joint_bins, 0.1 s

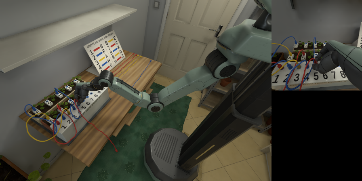R joints -30 35 94 -10 -84 58, 718 366 970, 16 50 -85, 94 -34 -3, 1, tips 20 42 149, 22 70 150, 8 54 76, -14 51 67. Torso joints 570. Base. Camera 220 675 1613, 27 -64 -72, -88 -47 9

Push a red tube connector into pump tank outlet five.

128 128 128 128 129 128 0 128 128 128 128 128 128 128 128 128 128 128 128 128 128 128 128
